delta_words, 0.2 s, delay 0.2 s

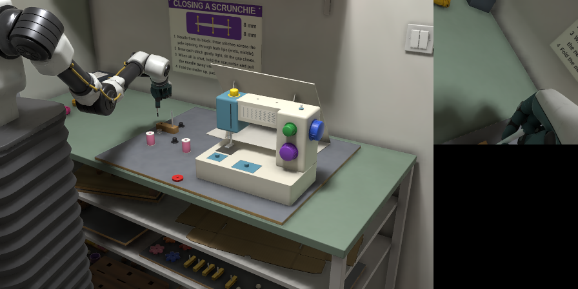R -237 662 1770, -1 100 7, -9 -7 99, 0, tips 17 36 106, 19 53 108, 7 44 68, -10 41 61, -21 40 55. Base. Camera 1570, -1 42 91, 100 2 0

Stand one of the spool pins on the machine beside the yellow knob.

R left 1 up 1 near 1 tipaway 0 open 1t501501499i501498499m500500500r500500501l500500500 B500500500
